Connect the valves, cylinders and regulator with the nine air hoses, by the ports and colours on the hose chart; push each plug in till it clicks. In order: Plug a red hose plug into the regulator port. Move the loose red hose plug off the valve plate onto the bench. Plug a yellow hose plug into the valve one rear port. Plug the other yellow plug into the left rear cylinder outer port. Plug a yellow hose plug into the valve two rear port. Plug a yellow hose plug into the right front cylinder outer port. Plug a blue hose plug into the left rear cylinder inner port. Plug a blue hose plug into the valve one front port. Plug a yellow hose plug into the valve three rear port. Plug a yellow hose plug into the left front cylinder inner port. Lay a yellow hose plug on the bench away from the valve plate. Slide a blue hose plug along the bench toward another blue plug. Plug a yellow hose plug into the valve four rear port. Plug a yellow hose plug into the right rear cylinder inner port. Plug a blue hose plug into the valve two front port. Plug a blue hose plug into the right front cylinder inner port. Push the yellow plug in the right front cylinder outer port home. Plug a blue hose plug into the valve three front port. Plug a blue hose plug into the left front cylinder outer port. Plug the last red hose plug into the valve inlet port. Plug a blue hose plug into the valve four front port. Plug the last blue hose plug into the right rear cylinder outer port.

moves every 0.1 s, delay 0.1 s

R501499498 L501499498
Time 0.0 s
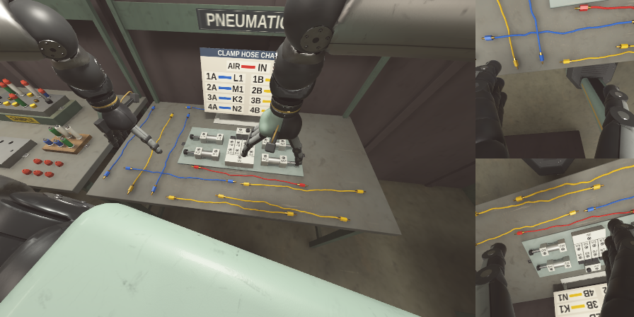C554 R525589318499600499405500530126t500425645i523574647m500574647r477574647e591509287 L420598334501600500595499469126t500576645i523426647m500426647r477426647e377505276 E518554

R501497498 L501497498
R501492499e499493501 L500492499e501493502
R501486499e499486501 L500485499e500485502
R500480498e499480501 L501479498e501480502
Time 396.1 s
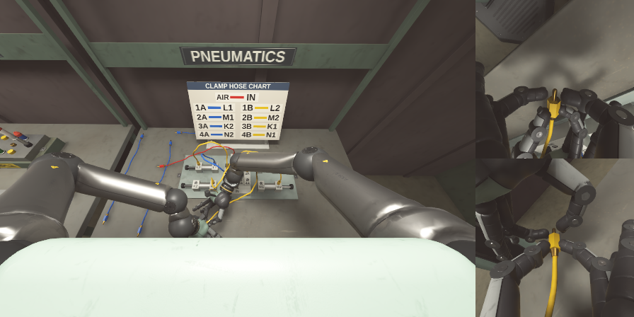C557 R470683284451543424433537565008t500486644i523588641m500512646r477585643e556599308 L465685278508599511423499564015t500517628i523408637m500484630r477407637e391588293 E500557

Lt500500501i500492494m500501500r500493494
Lt500500501
Li500498498
L497498496i500498498r500498499
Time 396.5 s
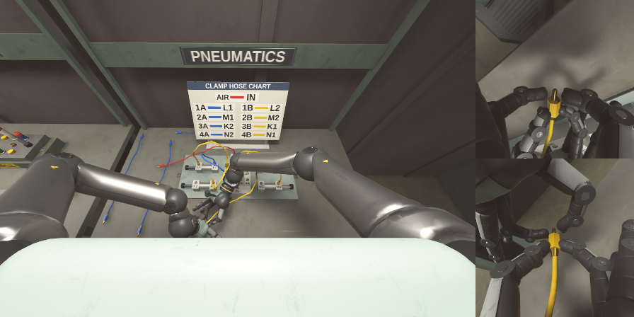C557 R470683284451543424433537565008t500486644i523588641m500512646r477585643e556599308 L465685278508599511423499564015t500517629i523399631m500484630r477399630e391588293 E500557

L490497491
R504498501 L481497492498500501500i500497497
R508496503502499502500 L473497499497500502500
R519491505506496506500 L466496510496500504500
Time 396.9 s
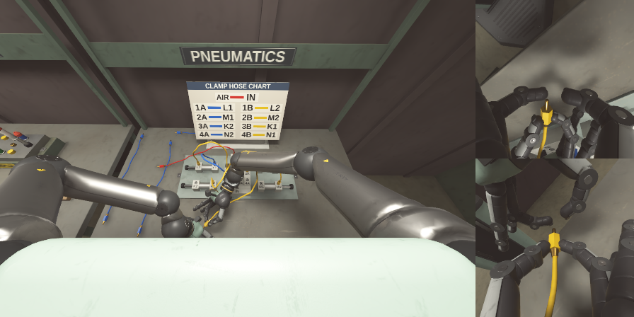C557 R471683284451544424433537565008t500486644i523588641m500512646r477585643e556599308 L459684276507599509423500564015t500517629i523400631m500484630r477397629e386586290 E500557

R531487506511493510500 L460496518495500505500e476473488
R541482505516490514500e546476511 L458497522495500505500e478472487
R549478504519487517500 L457497523495499505500i500496497e480475486
R551476504521485518500 L470497515496499503500
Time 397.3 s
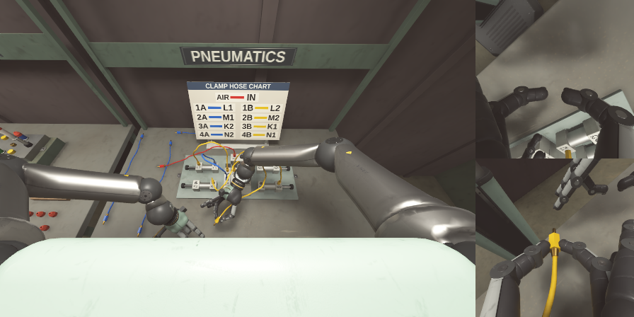C557 R485677287452549428421512560008t500486644i523588641m500512646r477585643e571593311 L441683284501600503423499564015t500517629i523400631m500484630r477397629e376575283 E500557

R551476503521484518500 L488498505i500498498
R552475504521483518500 L498499500500500501500
R552476504520483517500
R552476504520482516500e539459493
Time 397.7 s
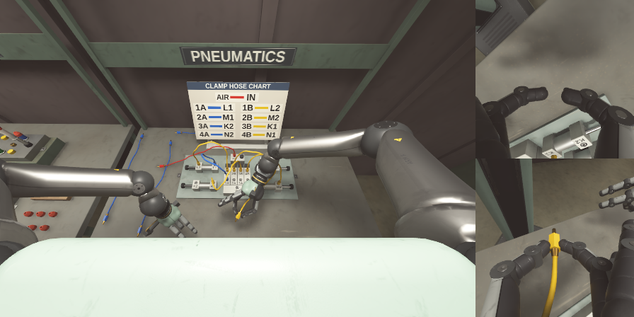C557 R507667290454559434412472538008t500486644i523588641m500512646r477585643e594578312 L435683287499600500423500564015t500517629i523397629m500484630r477397629e372571280 E500557

R552475504520481516500
R552475504520480515500
R551476504520479515500
R551477504520479514500
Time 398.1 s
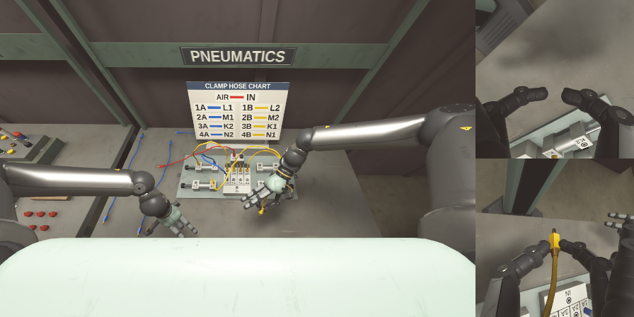C557 R529656292456567441416445500008t500486644i523588641m500512646r477585643e612561307 L435683287499600500423499564015t500517629i523397629m500484630r477397629e372571281 E500557

R550477504519479513500
R547477509519478513500e527477474
R540480516519477513500e519488477
R525485529519476511500e505493494
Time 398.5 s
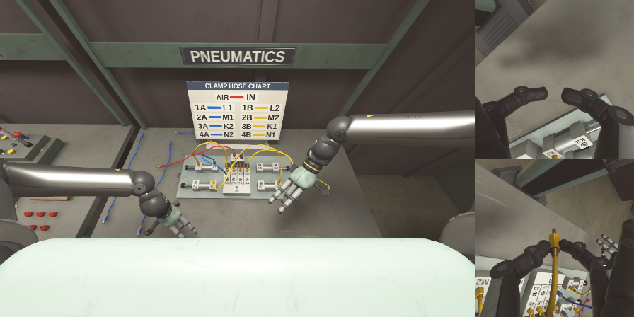C557 R550647297459575448436436458008t500486644i523588641m500512646r477585643e626548295 L435683287499600500423499563015t500517629i523397629m500484630r477397629e372571281 E500557

R510490543519476510500e490490512
R500493553518475510500e479487525
R496495555518475510500e473487527
R494495554518475509500e470486527
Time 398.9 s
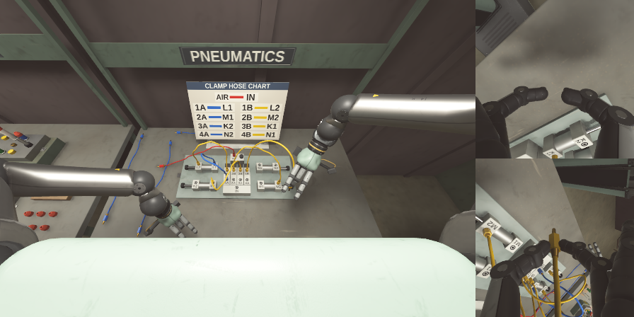C557 R554643316463582456469444423008t500486644i523588641m500512646r477585643e624544296 L435683287499600500423499563015t500517629i523397629m500484630r477397629e372571281 E500557

R495495554518475508500
R496495552517475508500
R496495553517474507500e468495523
R496495554517474507500e465498522
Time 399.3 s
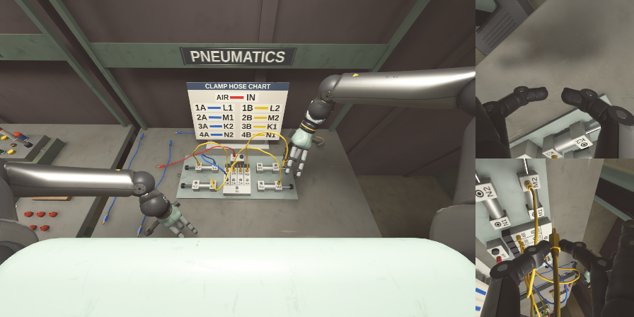C557 R552642343468588465514468406008t500486644i523588641m500512646r477585643e608538309 L435683286499600500423499564015t500517629i523397629m500484630r477397629e372571281 E500557

R496496554517473506500e463497521
R496496554517473505500e459502521
R494497553516473505500e456509521
R491510538513478503500e461516516
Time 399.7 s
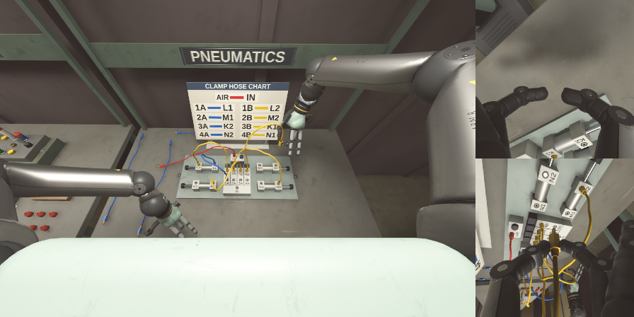C557 R550641368472592474553493415008t500486644i523588641m500512646r477585643e590539318 L435683286499600500423499563015t500517629i523397629m500484630r477397629e372571280 E500557

R487527519509485502500
R485536501505492501500t500524487i500501499
R485539490
R485540485i500499500
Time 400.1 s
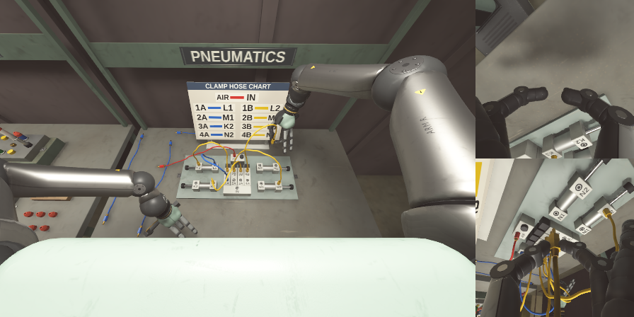C557 R544652372474594478565500424008t500486644i523588641m500512646r477585643e583546320 L435683286499600500423499564015t500517629i523397629m500484630r477397629e373571280 E500557

R485541484i500497502m500463476
R485540485t500524487i500496502
R484539485
R486533485
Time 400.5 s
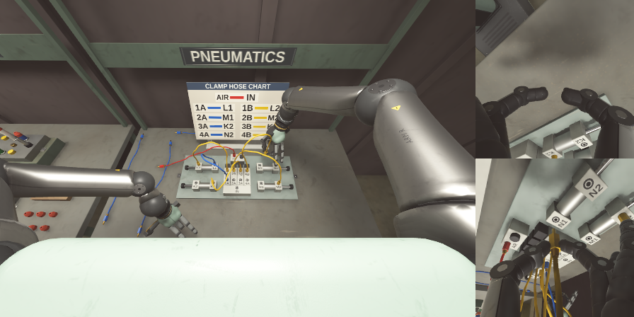C557 R537670366474594478565500424008t500486644i523584642m500512646r477585643e581557321 L435683286499600500423499563015t500517629i523397629m500484630r477397629e372571280 E500557

R490525486i500497501m500462476
R494514490 L501499499
R498505495i500496502
hold
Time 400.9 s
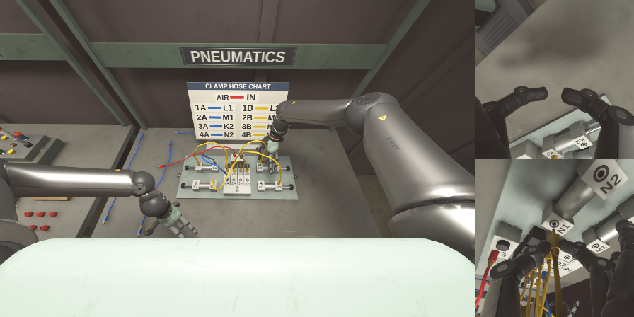C557 R533680361474594478565501424008t500486644i523581644m500512646r477585643e579564320 L435683286499600500423499563015t500517629i523397629m500484630r477397629e372571280 E500557

hold
R500503498500500498500
R499507498499500496500
R499507498
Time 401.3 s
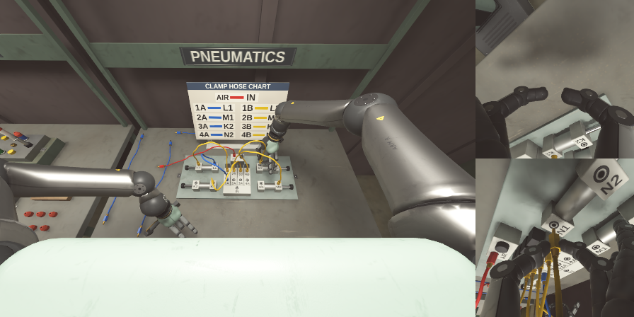C557 R533681361475594478565499424008t500486644i523579645m500512646r477585643e578565320 L435683286499600500423499563015t500517629i523397629m500484630r477397629e372571280 E500557

R500504498
R501503498
R501503498
R501504499
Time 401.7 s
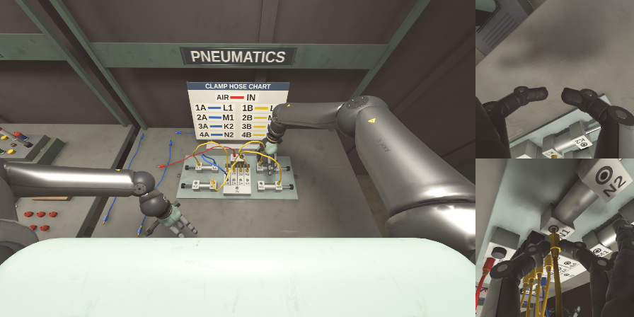C557 R533683361477595477565498424008t500486644i523579645m500512646r477585643e575567321 L435683286499600500423499564015t500517629i523397629m500484630r477397629e373571280 E500557

R501505499
hold
hold
Ri500499500m500462475
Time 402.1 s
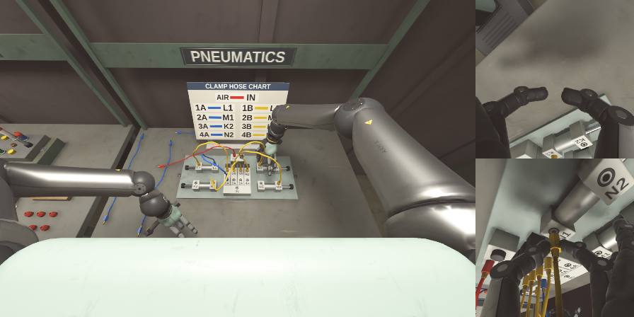C557 R533685361477595477565498424008t500487643i523579645m500512646r477585643e574568321 L435683287499600500423499563015t500517629i523397629m500484630r477397629e373571281 E500557

hold
R501502498
R501505498t500525487m500461475
R501508498
R501510498
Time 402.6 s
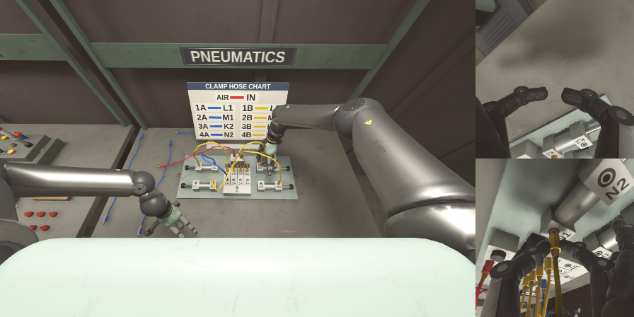C557 R533685361477595477565498424008t500487643i523578645m500512646r477585643e574568321 L435683287499600500423499563015t500517629i523397629m500484630r477397629e372571281 E500557

R502509499
R502512498
R502514497
hold
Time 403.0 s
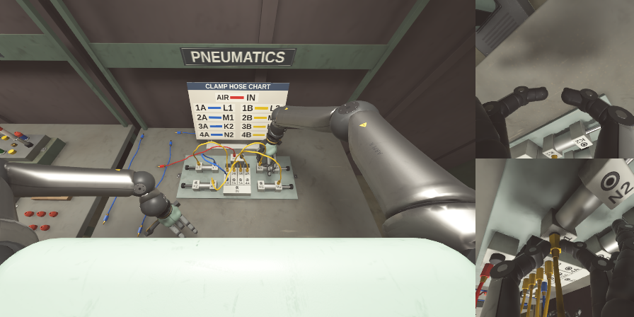C557 R533687362476595478565498424007t500487643i523578645m500512646r477585643e572570321 L435683287499600500423499563015t500517629i523397629m500484630r477397629e373571281 E500557

Rt500525486m500460473
hold
hold
R502506498t500522489m500464478r500504498
R502502498t500509497m500484494r500501499
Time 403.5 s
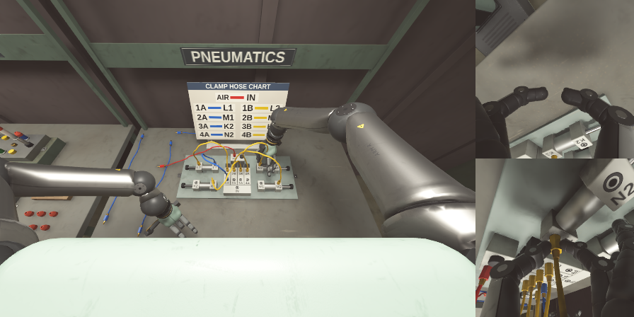C557 R533688362476595477565498424007t500488643i523578645m500513646r477585643e572571321 L435683287499600500423499563015t500517629i523397629m500484630r477397629e373571282 E500557

Rt500499500m500499500r500499500
R502501498m500499500
R502496498t500499500m500499500
R502489498t500499500m500500499r500501500
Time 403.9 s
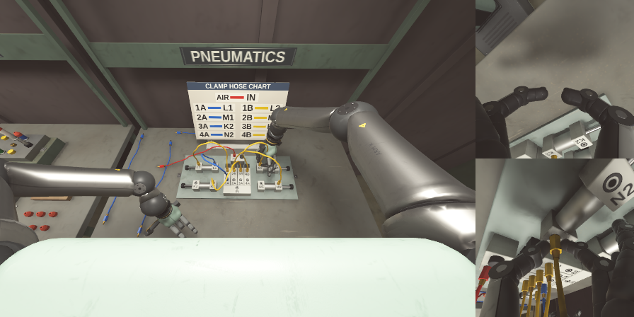C557 R533687361477595477565498424011t500485643i523578645m500515647r477584642e572570320 L435683287499600500423499564015t500517629i523397629m500484630r477397629e373571281 E500557

R505482501500500500500t500498500i500503499m500502500r500503499
R509478504t500493500i500509495m500508499r500507496
R516479510t500491501i500514492m500508500r500508494
R523483515t500493501i500514492r500508494
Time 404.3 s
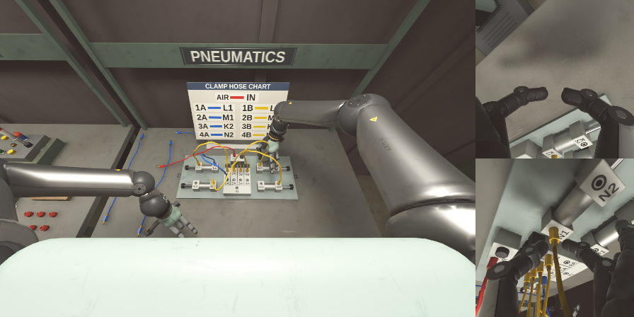C557 R537679364477595477565498424023t500480644i523585641m500520646r477589640e576564321 L435683286499600500423499563015t500517629i523397629m500484630r477397629e372571281 E500557

R530487520i500512492e491505501
R535490521i500510492r500512491e487511500
R543494514i500508494
R549497505i500506495
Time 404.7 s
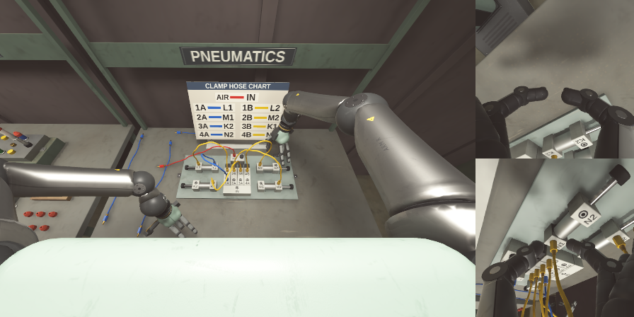C557 R549675372477595477565498424028t500476644i523598633m500523646r477595635e574565321 L435683286499600500423499564015t500517629i523397629m500484630r477397629e372571280 E500557

R553499498r500506495
R555500495
R556501494
R550502493r500501499
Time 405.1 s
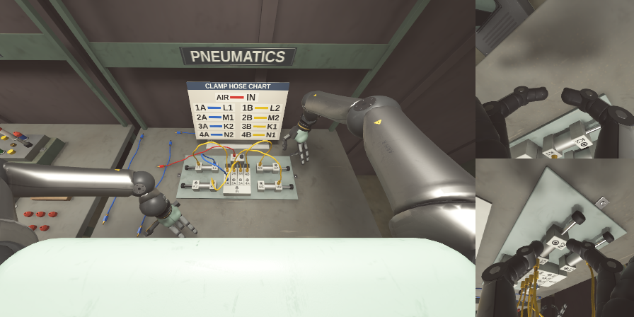C557 R572675372477595477565497424029t500476644i523602629m500523646r477602630e581566320 L435683286499600500423499564015t500517629i523397629m500484630r477397629e372571280 E500557

R531501496
hold
R499499498
hold
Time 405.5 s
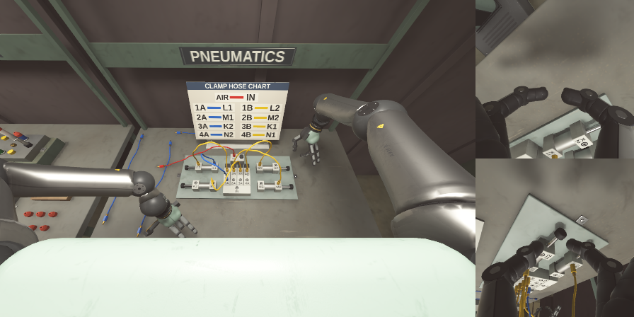C557 R583676372477595477565497424029t500476644i523602629m500523646r477603629e584568318 L435683286499600500423499563015t500517629i523397629m500484630r477397629e372571280 E500557

hold
hold
R500499497
hold
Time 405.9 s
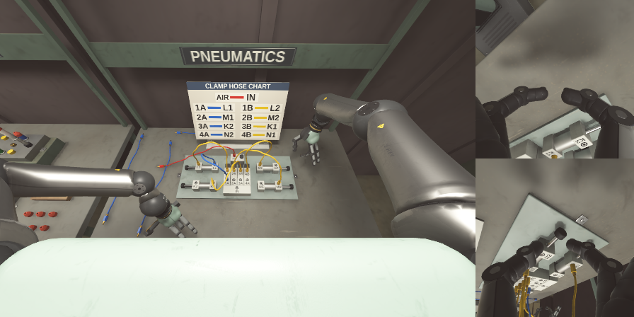C557 R583676372477595477565497424029t500476644i523602629m500523646r477603629e585568318 L435683286499600500423499564015t500517629i523397629m500484630r477397629e372571280 E500557

R500499497
hold
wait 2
R517497482500506500500e525497492 L482502495500493499500
R534494467500511500500 L463504490500486498500
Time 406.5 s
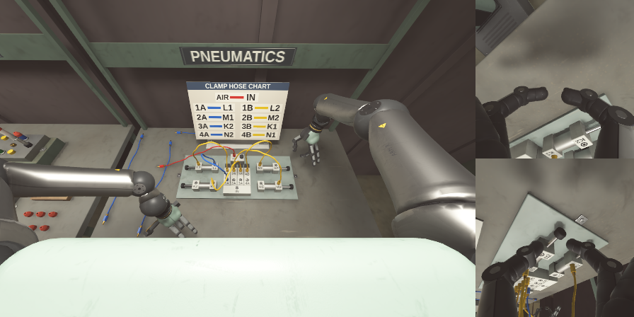C557 R583676371477595477565497424029t500476644i523602629m500523646r477603629e585567318 L435683286499600500423499563015t500517629i523397629m500484630r477397629e372571280 E500557

R542490459500513500500 L455505486500483498500
R538490457500513501500 L457504486500483498500
R532492455500515500500 L457505488499483498500
R523494452500517500500 L456506490499483498500
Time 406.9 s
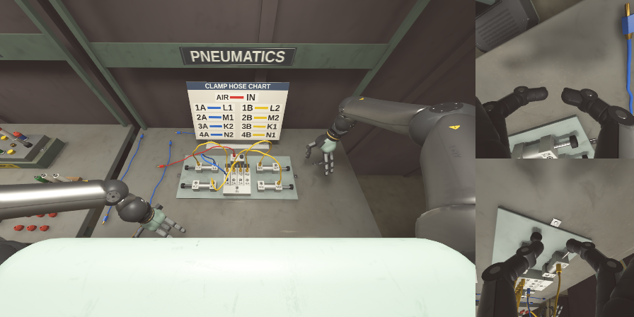C557 R598673356474595482550497414029t500476644i523602629m500523646r477603629e613560306 L417685282502600500410502544015t500517629i523397629m500484630r477397629e361565261 E500557

R511496449500518500500 L455506491499483498500
R501496447500518500500 L456505490499484499500
R495496445500519500500 L456505489499483499500
R493496445499519501500 L460505490499484498500
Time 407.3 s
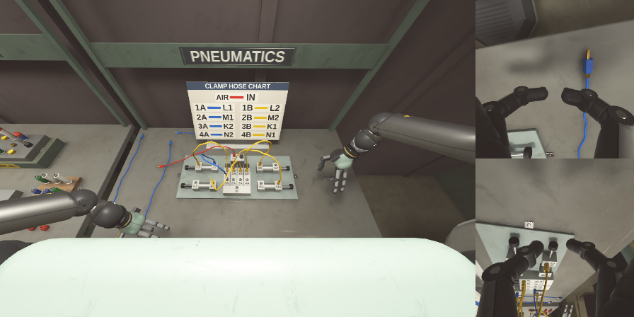C557 R604671335470595490525498403029t500476644i523602629m500523646r477603629e635557282 L398687278504600499402504520015t500517629i523397629m500484630r477397629e357559245 E500557

R490496446497519501500 L475503493500491499500
R486497449494520501500 L491501498500497500500
R477499459488522502500
R468500470482522502500
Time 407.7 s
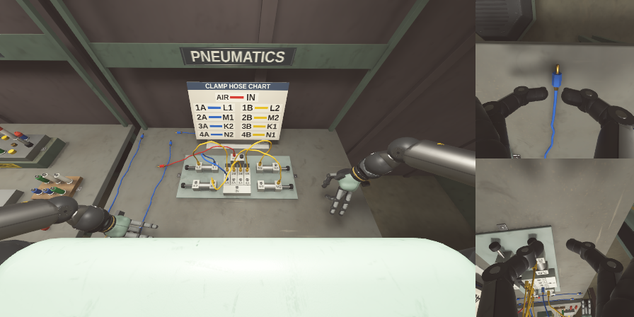C557 R600669313468595496495494400029t500476644i523602629m500523646r477603629e645556260 L387689276506600499400506505015t500517629i523397629m500484630r477397629e357557240 E500557

R463500479477521501500e492504527
R460499484475520500500
R461499486475519498500
R461500484475518496500
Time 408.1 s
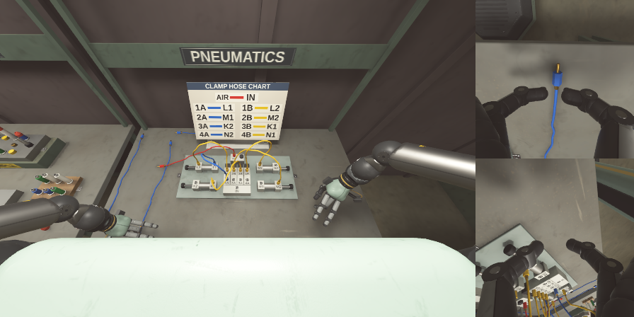C557 R583669301463589475461461417029t500476644i523602629m500523646r477603629e641559271 L387689276506600499400506505015t500517629i523397629m500484630r477397629e357557240 E500557

R461500484474518495500
R461500484474518494500
R461501485474517492500
R460501485474516491500e472516535
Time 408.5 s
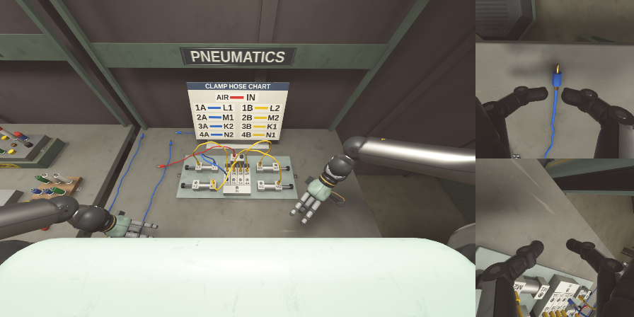C557 R568669295461581456441441445029t500476644i523602629m500523646r477603629e634564282 L387689276506600499400506505015t500517629i523397629m500484630r477397629e357557240 E500557

R461500486475514490500e470519532
R461500486474514488500e467519531
R461501485474513487500e464520529
R462501485475511486500
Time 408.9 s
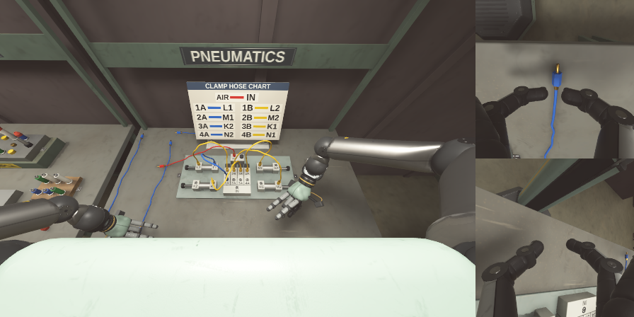C557 R548669287461563433421440490029t500476644i523602629m500523646r477603629e618574299 L387689276506600499400506505015t500517629i523397629m500484630r477397629e357556240 E500557

R461501484474510485500
R463501485476509486500
R478500491486505491500
R493500496
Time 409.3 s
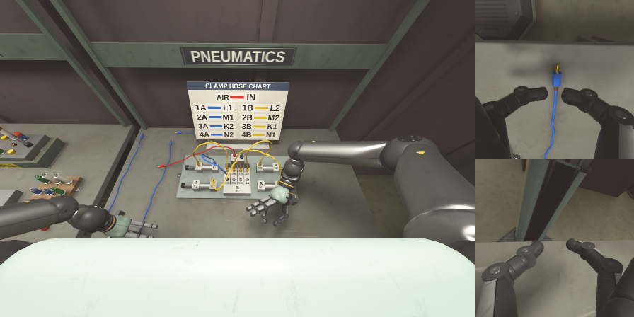C557 R534669281462547420411458518029t500476644i523602629m500523646r477603629e605583304 L387689276506600499400506505015t500517629i523397629m500484630r477397629e357556240 E500557

hold
hold
R502499499500500500500
hold
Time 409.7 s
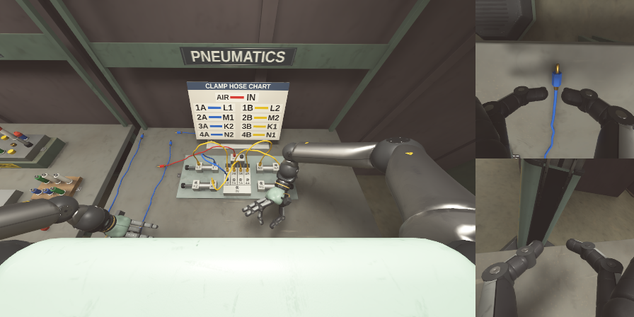C557 R532670280462545419410462521029t500476644i523602629m500523646r477603629e603584305 L387689276506600499400506505015t500517629i523397629m500484630r477397629e357556240 E500557

L501509497500499500500
L501525492500498500500
L501530491501497500500
L502523494
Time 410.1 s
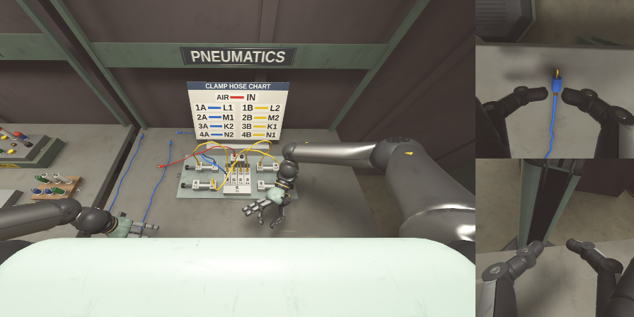C557 R532669280462544419410462521029t500476644i523602629m500523646r477603629e603584305 L387694275506600499400506504015t500517629i523397629m500484630r477397629e357559243 E500557

L502515497
L501512498500500500500
L501509499
L500504499
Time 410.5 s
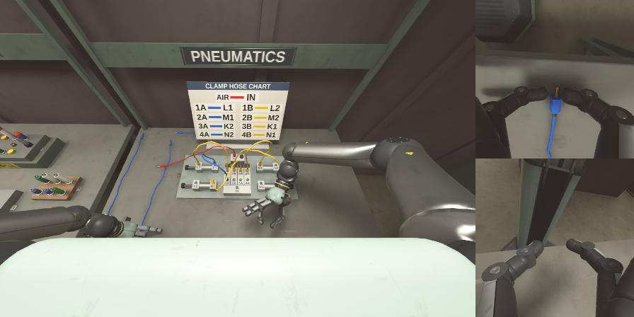C557 R532669280462545419410462521029t500476644i523602629m500523646r477603629e603584305 L387703273506600500400506502015t500517629i523397629m500484630r477397629e359564248 E500557

hold
L501499499
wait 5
Lt500497500m500503500
Lt500495500m500505500
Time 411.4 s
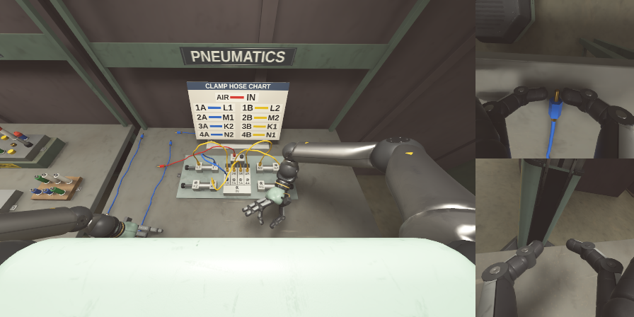C557 R532669280462544419410462521029t500476644i523602629m500523646r477603629e603584305 L387704273506600500400506502015t500517629i523397629m500484630r477397629e359564249 E500557

hold
Lt500496500m500505500
Lt500497500m500505500
Lt500497500m500505500
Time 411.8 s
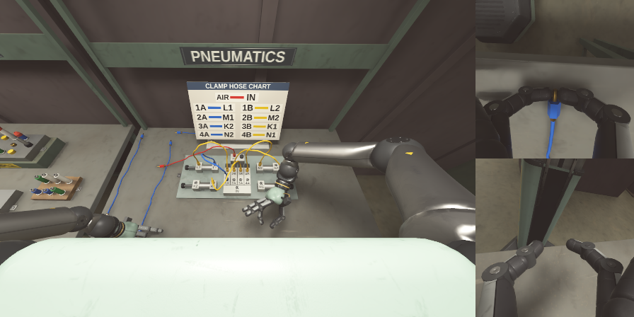C557 R532669280462544419410462521029t500476644i523602629m500523646r477603629e603584305 L387704273506600500400506502005t500512629i523397629m500490631r477397629e359564249 E500557

Lt500501500m500501500
L501499499t500494495i500503503m500511492r500502502
Lt500487490i500506505m500521483r500505504
Lt500482486i500506505m500526477r500506505
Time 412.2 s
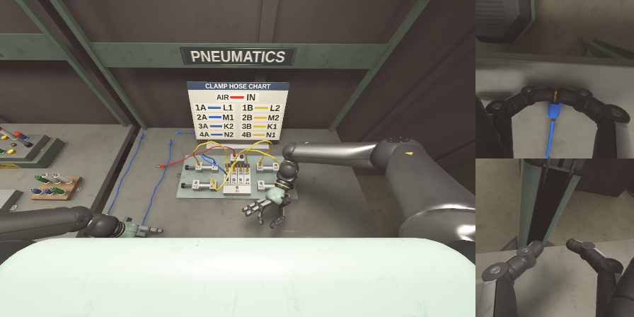C557 R532669280462544419410462521029t500476644i523602629m500523646r477603629e603584305 L387704273506600500400506502000t500511628i523398630m500493629r477398630e359564249 E500557

L501496498i500506505m500524480r500506505
L500491495t500483489i500506505m500525481r500506505
L498489486500499499500t500485491i500506505m500523483r500506505
L495492471500499497500t500488492i500505504m500521485r500506504
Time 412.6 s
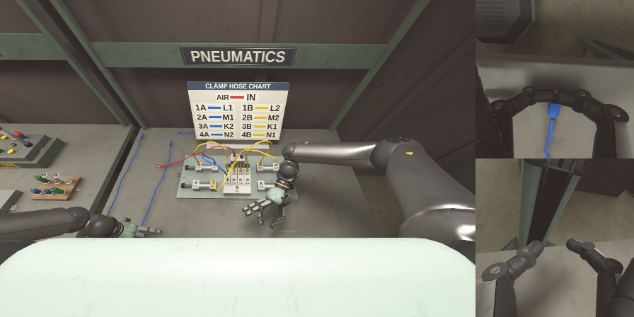C557 R532669280462544419410462521029t500476644i523602629m500523646r477603629e603584305 L387702272506600500400506502000t500509627i523406636m500494629r477405636e358563247 E500557

L494497460500499496500t500490494i500502501m500518488r500502502
L492499454500498495500
L492499455500498495500t500489492i500499499m500519486r500501501
L491499455500499497500
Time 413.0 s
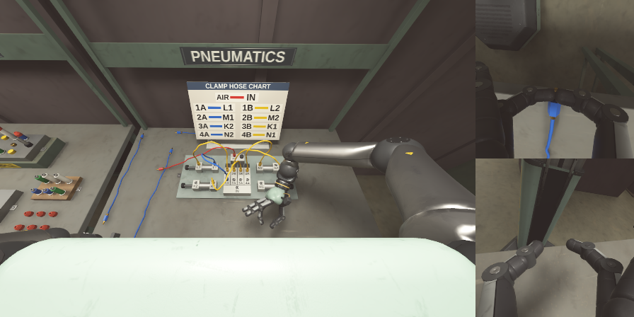C557 R532669280462545419410462521029t500476644i523602629m500523646r477603629e603584305 L384701255512599500401512500000t500509628i523412641m500494630r477409638e357558238 E500557

L490498456500500498500t500488492m500520485r500501500
L488496456t500487491m500521484r500499499
L487496456500501500500
L488496456m500522483
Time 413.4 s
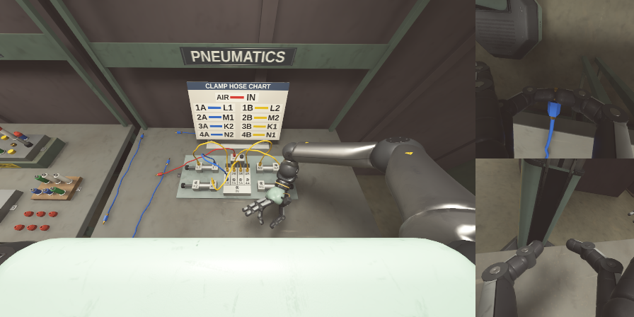C557 R532669280462544419410462521029t500476644i523602629m500523646r477603629e603584305 L379700237515599499401515500000t500509628i523413641m500494630r477412641e357554232 E500557

Re499499501 L489496457501501500500e500497500
L488496457501502500500t500486490i500497498m500523482
L490497463t500485489m500524480r500497498
L496498483
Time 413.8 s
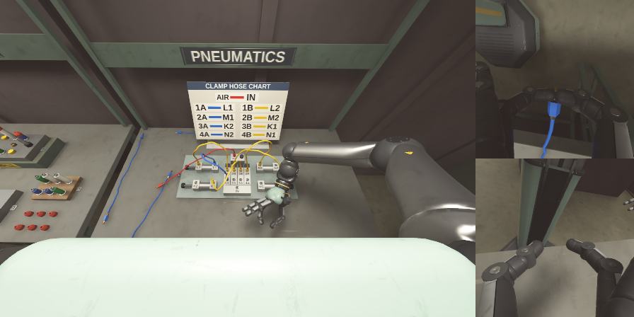C557 R532669281462544419410462521029t500476644i523602629m500523646r477603629e603584306 L374698218515599499401515503000t500509628i523413641m500494630r477412641e357553231 E500557

L500499497500500500500
L501499499t500484488i500498499m500525478r500498499
hold
L501499498i500499499m500526477
